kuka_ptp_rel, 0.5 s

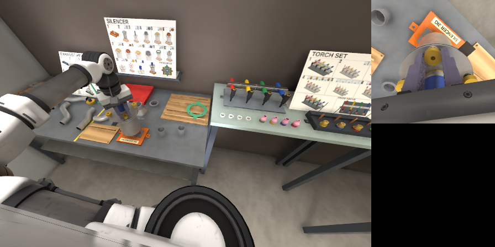R joints -98 110 86 99 70 90 -55, 589 361 213, 0 0 -100, -80 60 0, 24. Torso joints 560. Base. Head 11 49. Camera 247 16 609, 65 13 -75, 20 -98 0

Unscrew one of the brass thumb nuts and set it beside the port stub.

PTP_REL {A1 0.23, A2 -0.69, A3 -0.44, A4 0.05, A5 0.81, A6 0.72, A7 -20.25}
GRIP(35.2)
